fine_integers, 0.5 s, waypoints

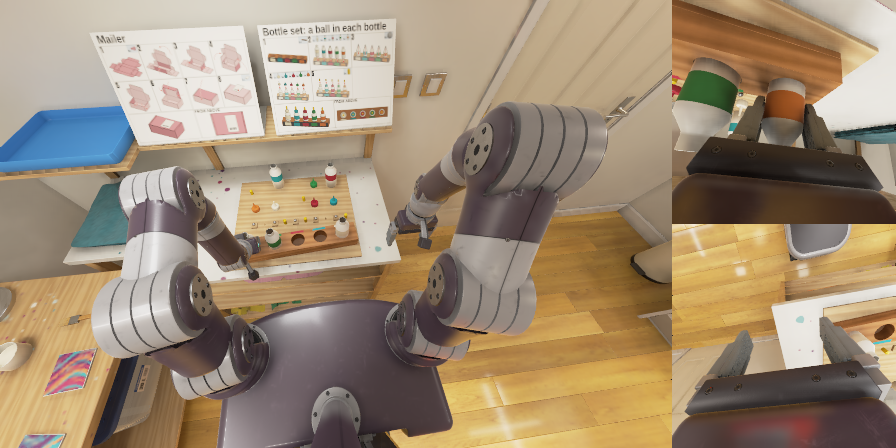R 320 -263 203, 0 0 -100, 0 100 0, 94. L 433 252 88, 63 11 -77, -17 99 0, 52. Base. Camera 12 -9 803, 54 -7 -84, -13 -99 0
31956,-26299,20256,2,-31395,-11,9400,43318,25166,8784,-2008,24377,791,5215,0,0,0

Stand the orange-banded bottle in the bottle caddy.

31945,-26303,20255,1,-31400,-25,9400,43304,25149,8698,-2011,24386,793,6815,-8,-12,-2
